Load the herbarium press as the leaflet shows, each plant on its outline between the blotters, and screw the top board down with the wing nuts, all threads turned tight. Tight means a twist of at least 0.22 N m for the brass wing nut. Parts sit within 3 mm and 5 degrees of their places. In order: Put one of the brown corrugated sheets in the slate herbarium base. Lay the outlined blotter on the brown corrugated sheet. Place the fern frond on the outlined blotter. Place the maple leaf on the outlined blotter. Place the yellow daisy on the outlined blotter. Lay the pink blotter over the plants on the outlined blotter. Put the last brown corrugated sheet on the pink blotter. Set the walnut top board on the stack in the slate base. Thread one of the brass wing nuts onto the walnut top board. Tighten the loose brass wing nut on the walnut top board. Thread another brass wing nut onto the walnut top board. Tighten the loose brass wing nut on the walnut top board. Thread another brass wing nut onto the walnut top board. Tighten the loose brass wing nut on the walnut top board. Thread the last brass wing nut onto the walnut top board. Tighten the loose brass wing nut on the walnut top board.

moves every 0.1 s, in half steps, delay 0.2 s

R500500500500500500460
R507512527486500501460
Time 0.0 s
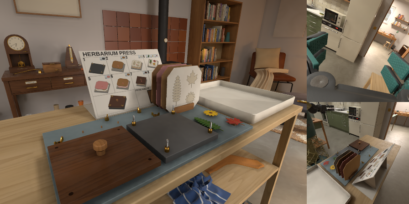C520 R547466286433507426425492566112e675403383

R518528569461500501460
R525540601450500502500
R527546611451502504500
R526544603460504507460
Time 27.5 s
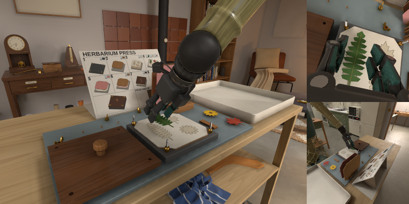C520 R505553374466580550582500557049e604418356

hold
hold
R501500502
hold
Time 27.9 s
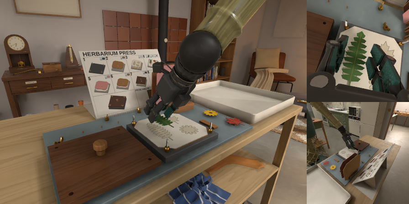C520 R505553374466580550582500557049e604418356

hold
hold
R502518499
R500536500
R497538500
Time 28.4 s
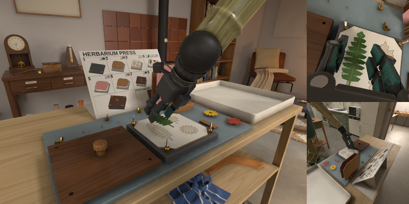C520 R505553374466580550582500557049e604418356

R500530500
R502520499
R500512500
R500506500
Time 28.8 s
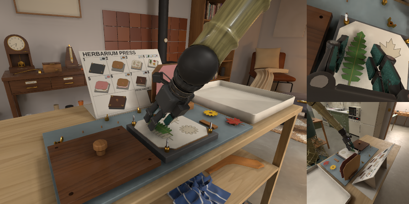C520 R505561374466580550582500557049e601423357

hold
hold
hold
hold
R500500500500500500533
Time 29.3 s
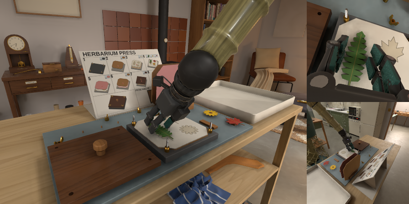C520 R505562374466580550582500557049e601424357

hold
hold
hold
hold
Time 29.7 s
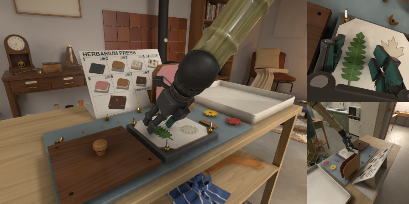C520 R505563374466580550582500557072e601424357

hold
R500496500
R500484500
R500468500
R500450500e517468490
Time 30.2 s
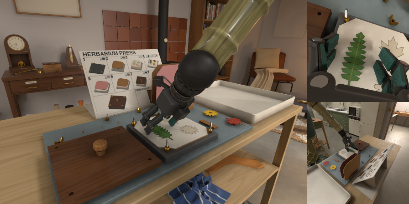C520 R505562374466580550582500557082e601424357

R506444501
R541462515
R577488530
R596500539
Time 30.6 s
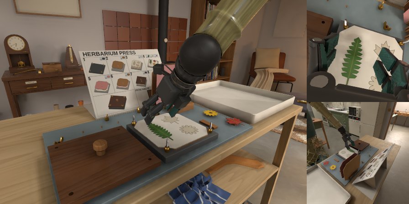C520 R505553374466580550582500557082e605417356

R598502539499502498500
R594498537e564474533
R594500537e565478534
R594500537e570482538
